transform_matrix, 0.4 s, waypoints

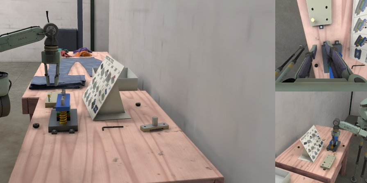R 551 273 156, 0 0 -100, 87 -49 0, 26. Base. Camera 48 -1152 497, 56 79 -25, 82 -57 4
matrix: 0.488 0.873 -0.005 0.551 0.873 -0.488 0.001 0.273 -0.001 -0.004 -1.000 0.156; gripper: 0.026
base: 0.000 0.000 0.000

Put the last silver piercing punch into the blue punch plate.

matrix: 0.393 0.920 -0.002 0.559 0.920 -0.393 0.001 0.353 0.000 -0.002 -1.000 0.109
